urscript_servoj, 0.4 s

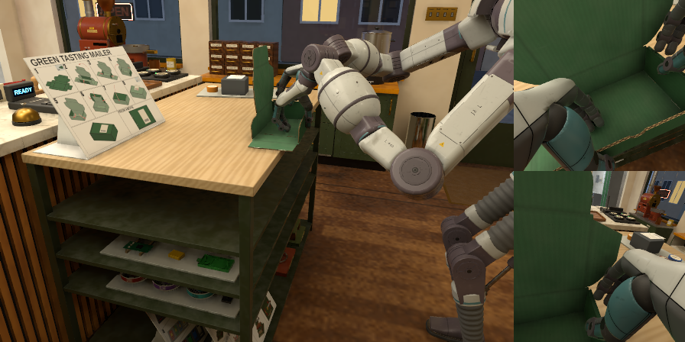R joints 79 41 -60 115 20 -86 98, 773 -115 938, 29 26 -92, 84 -52 12, 33, tips 24 31 154, 30 84 155, 6 84 155. L joints 58 21 -29 112 31 -98 46, 698 57 889, -18 -25 -95, -98 -1 19, 50, tips 22 -19 153, 30 -89 155, 7 -89 152. Torso joints 446. Base. Camera 469 1294 1240, 26 -88 -39, -96 -29 1
servoj([1.3747, 0.7201, -1.0501, 2.0143, 0.3542, -1.5010, 1.7059]) # right
rq_move(185) # right
set_thumb([0.024, 0.031, 0.154]) # right
set_index([0.030, 0.084, 0.155]) # right
set_middle([0.006, 0.084, 0.155]) # right
servoj([1.0157, 0.3693, -0.4981, 1.9518, 0.5410, -1.7147, 0.8019]) # left
rq_move(148) # left
set_thumb([0.022, -0.019, 0.153]) # left
set_index([0.030, -0.089, 0.155]) # left
set_middle([0.007, -0.089, 0.152]) # left
set_torso([0.446])
set_base([0.000, 0.000, 0.0000])

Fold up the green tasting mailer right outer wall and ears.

servoj([1.4347, 0.6952, -1.0498, 2.0036, 0.3962, -1.6124, 1.6391]) # right
rq_move(193) # right
set_thumb([0.016, 0.034, 0.152]) # right
servoj([1.0115, 0.3684, -0.4958, 1.9387, 0.5485, -1.7167, 0.8012]) # left
rq_move(147) # left
set_thumb([0.021, -0.021, 0.153]) # left
set_middle([0.006, -0.094, 0.155]) # left
set_base([0.000, 0.000, -0.0002])
